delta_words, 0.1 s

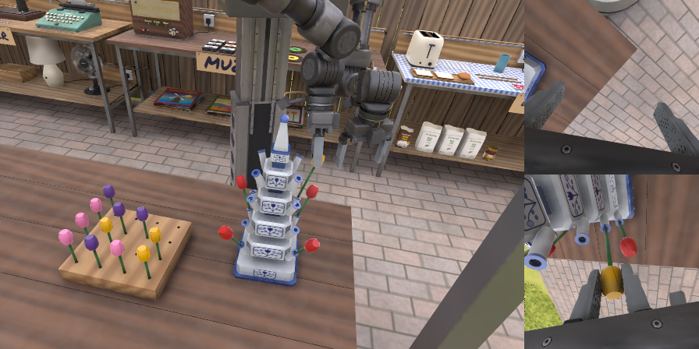R 159 422 649, 5 94 -32, 6 32 94, 25. L 296 469 732, 0 100 0, 96 0 28, 110. Camera 691, 4 59 81, 100 -7 0

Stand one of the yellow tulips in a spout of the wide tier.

R left 3 down 5 near 2 close 5
